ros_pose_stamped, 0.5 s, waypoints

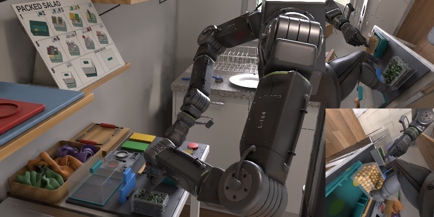R 378 -58 106, 42 -4 -91, 8 100 0, 34, tips 13 7 105, 12 70 105, 6 38 52, -9 36 47, -18 35 43. L 393 116 92, 42 -4 -91, 9 100 0, 44, tips 13 -1 105, 13 -78 105, 5 -37 63, -9 -33 55, -18 -33 50. Base. Camera 159 960 684, 22 -90 -37, -97 -23 1
right_pose: {position: {x: 0.3781, y: -0.0585, z: 0.1057}, orientation: {x: 0.037, y: 0.975, z: -0.010, w: 0.217}}
right_gripper: {position: 0.0341}
right_thumb: {thumb_x: 0.0130, thumb_y: 0.0072, thumb_z: 0.1045}
right_index: {index_x: 0.0125, index_y: 0.0698, index_z: 0.1054}
right_middle: {middle_x: 0.0056, middle_y: 0.0382, middle_z: 0.0523}
right_ring: {ring_x: -0.0089, ring_y: 0.0357, ring_z: 0.0468}
right_little: {little_x: -0.0184, little_y: 0.0350, little_z: 0.0426}
left_pose: {position: {x: 0.3931, y: 0.1161, z: 0.0921}, orientation: {x: 0.044, y: 0.975, z: -0.009, w: 0.218}}
left_gripper: {position: 0.0440}
left_thumb: {thumb_x: 0.0128, thumb_y: -0.0006, thumb_z: 0.1047}
left_index: {index_x: 0.0129, index_y: -0.0779, index_z: 0.1052}
left_middle: {middle_x: 0.0053, middle_y: -0.0365, middle_z: 0.0628}
left_ring: {ring_x: -0.0088, ring_y: -0.0334, ring_z: 0.0552}
left_little: {little_x: -0.0181, little_y: -0.0329, little_z: 0.0504}
base: {forward: 0.0000, left: 0.0000, turn_left: 0.000}

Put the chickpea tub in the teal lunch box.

right_pose: {position: {x: 0.3770, y: -0.0592, z: 0.0680}, orientation: {x: 0.030, y: 0.976, z: 0.000, w: 0.214}}
right_gripper: {position: 0.0191}
right_thumb: {thumb_x: 0.0135, thumb_y: 0.0313, thumb_z: 0.1006}
right_index: {index_x: 0.0147, index_y: 0.0457, index_z: 0.1012}
right_middle: {middle_x: 0.0056, middle_y: 0.0382, middle_z: 0.0522}
right_ring: {ring_x: -0.0086, ring_y: 0.0355, ring_z: 0.0470}
right_little: {little_x: -0.0181, little_y: 0.0350, little_z: 0.0426}
left_pose: {position: {x: 0.3949, y: 0.1153, z: 0.0582}, orientation: {x: 0.048, y: 0.975, z: -0.010, w: 0.217}}
left_thumb: {thumb_x: 0.0120, thumb_y: -0.0004, thumb_z: 0.1042}
left_index: {index_x: 0.0126, index_y: -0.0783, index_z: 0.1055}
left_middle: {middle_x: 0.0053, middle_y: -0.0368, middle_z: 0.0632}
left_ring: {ring_x: -0.0089, ring_y: -0.0335, ring_z: 0.0550}
left_little: {little_x: -0.0178, little_y: -0.0329, little_z: 0.0506}
base: {forward: 0.0000, left: -0.0001, turn_left: 0.000}
